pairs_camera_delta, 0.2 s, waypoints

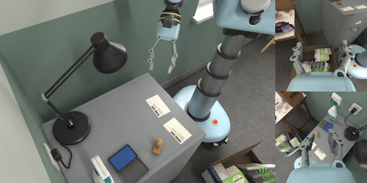R 73 -72 667, -18 97 15, -98 -19 9, 44. L 740 230 870, -89 45 11, -30 -74 61, 104. Camera 876, 5 -61 -79

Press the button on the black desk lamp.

R: position x=+0 y=+1 z=+1 rotation rx=+0.0 ry=+0.0 rz=+0.1 | L: position x=+0 y=+7 z=+9 rotation rx=+0.1 ry=+0.2 rz=+0.2
